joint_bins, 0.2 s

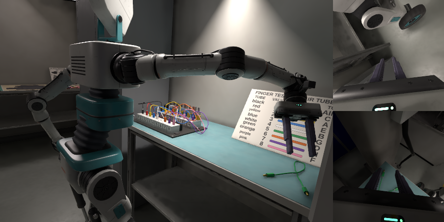R joints 104 57 -125 46 82 -103 -50, 377 -686 975, -51 -36 -78, -56 83 -2, 50. L joints -52 17 11 74 113 -27 -30, 63 372 513, 49 -19 -85, -77 36 -52, 30. Torso joints 374. Base. Camera -325 -834 1207, 65 73 -21, 75 -65 5

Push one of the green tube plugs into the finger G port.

115 123 122 119 117 138 111 100 128 128 128 128 128 128 128 59 128 128 128 128
